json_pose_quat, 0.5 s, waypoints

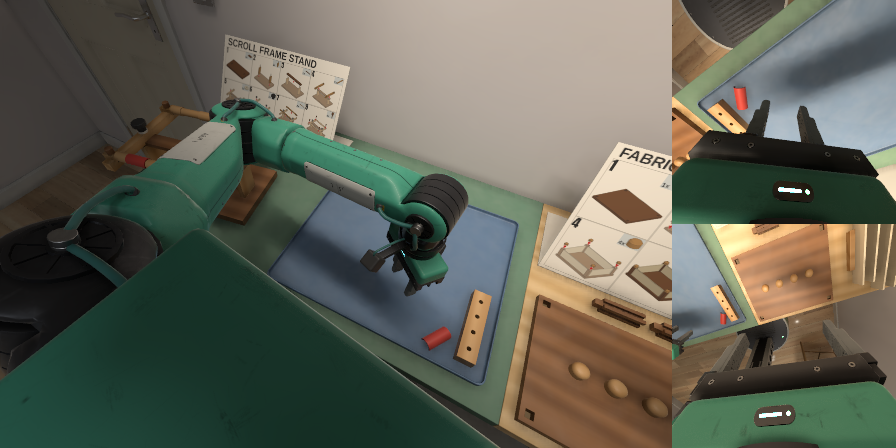R 462 -321 387, 0 0 -100, 0 -100 0, 110. L 403 99 129, 0 1 -100, 56 83 1, 41. Base. Head 37 53. Camera 115 43 649, 48 36 -80, 60 -80 0
{"right": {"position": [0.462, -0.321, 0.387], "rotation": [0.000, 1.000, 0.000, -0.001], "gripper": 0.110}, "left": {"position": [0.403, 0.099, 0.129], "rotation": [0.001, -0.292, -0.957, -0.006], "gripper": 0.041}, "base": [0.000, 0.000, 0.000], "head": [0.639, 0.921]}

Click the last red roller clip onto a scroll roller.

{"left": {"position": [0.392, -0.002, 0.080], "rotation": [0.001, -0.243, -0.970, -0.006]}, "head": [0.636, 0.921]}
